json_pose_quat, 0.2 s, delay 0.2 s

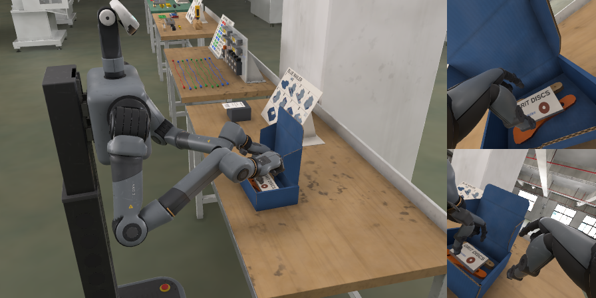R 515 -192 188, 42 39 -82, 85 16 50, 52, tips 17 -1 124, 28 93 125, 6 44 75, -13 40 67. L 562 -17 86, 14 -2 -99, -99 -9 -14, 50, tips 17 -1 124, 28 -91 125, 6 -44 75, -13 -40 66. Base. Camera 18 -1294 907, 25 85 -46, 96 -29 -1
{"right": {"position": [0.515, -0.192, 0.188], "rotation": [0.052, 0.579, 0.759, 0.293], "gripper": 0.052, "thumb": [0.017, -0.001, 0.124], "index": [0.028, 0.093, 0.125], "middle": [0.006, 0.044, 0.075], "ring": [-0.013, 0.040, 0.067]}, "left": {"position": [0.562, -0.017, 0.086], "rotation": [0.041, -0.735, 0.674, -0.057], "gripper": 0.050, "thumb": [0.017, -0.001, 0.124], "index": [0.028, -0.091, 0.125], "middle": [0.006, -0.044, 0.075], "ring": [-0.013, -0.040, 0.066]}, "base": [0.000, 0.000, 0.000]}

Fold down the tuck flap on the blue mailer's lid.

{"right": {"position": [0.524, -0.157, 0.238], "rotation": [0.148, 0.609, 0.721, 0.295], "gripper": 0.053, "index": [0.028, 0.094, 0.125], "middle": [0.006, 0.044, 0.074]}, "left": {"position": [0.536, 0.007, 0.140], "rotation": [0.100, -0.700, 0.698, -0.115], "index": [0.027, -0.090, 0.126], "middle": [0.006, -0.044, 0.074], "ring": [-0.013, -0.041, 0.066]}}
